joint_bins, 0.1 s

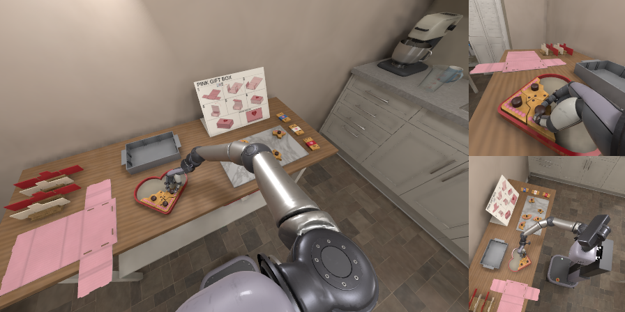R joints 79 15 61 54 -8 -46 -44, 509 88 36, -56 44 -70, 63 78 0, 9, tips 13 24 104, 13 52 105, 5 38 53, -8 36 48. Torso joints 845. Base. Camera 120 -33 661, 56 -26 -79, -42 -91 0

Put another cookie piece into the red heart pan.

128 128 128 127 128 128 128 0 128 128 128 128 128 128 128 128 128 128 128 128 128 128 128 128
